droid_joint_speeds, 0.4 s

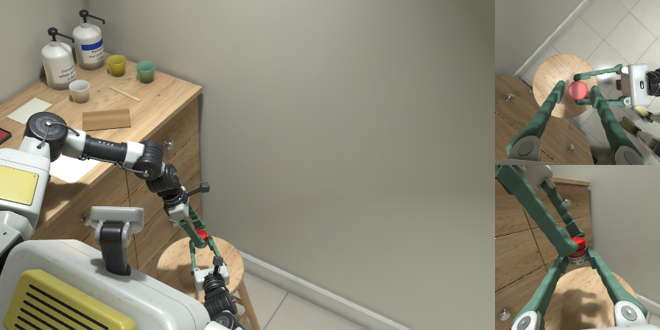R joints 68 6 -61 76 11 1 -154, 712 150 614, 70 72 0, 72 -70 0, 38. L joints 142 31 -117 93 -44 4 -83, 715 160 653, 22 -33 -92, -84 -54 0, 54. Torso joints 174. Camera -377 -593 2068, 67 36 -65, 50 -87 3

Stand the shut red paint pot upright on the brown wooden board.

[0.00, 0.00, 0.00, 0.00, 0.00, 0.00, 0.00, 0.77, 0.00, 0.01, 0.00, 0.01, 0.02, -0.01, 0.00, 0.89, 0.000]
